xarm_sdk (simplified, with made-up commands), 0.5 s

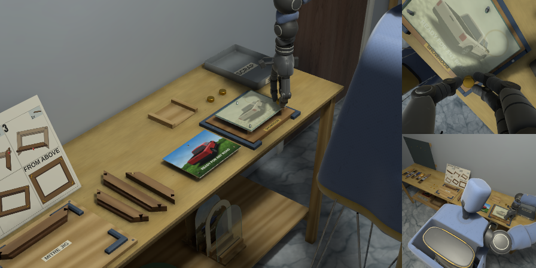R 565 -275 68, 0 0 -100, 75 -66 0, 20, tips 0 -25 177, 15 18 178, -15 17 178. Base. Camera -494 1402 1253, 53 -63 -56, -76 -65 0
arm.set_servo_cartesian([565.5, -274.6, 68.0, 180.0, 0.3, 48.8])
arm.set_gripper_position(112)
arm.move_thumb(0.0, -25.2, 176.5)
arm.move_index(15.2, 17.7, 178.0)
arm.move_middle(-15.2, 16.9, 178.2)
base.move(0.0, 0.0, 0.0)

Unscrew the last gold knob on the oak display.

arm.set_servo_cartesian([565.3, -274.7, 67.8, 179.9, 0.2, -5.4])
arm.set_gripper_position(171)
arm.move_thumb(0.0, -27.3, 176.6)
arm.move_index(15.2, 25.3, 178.1)
arm.move_middle(-15.2, 25.9, 178.1)
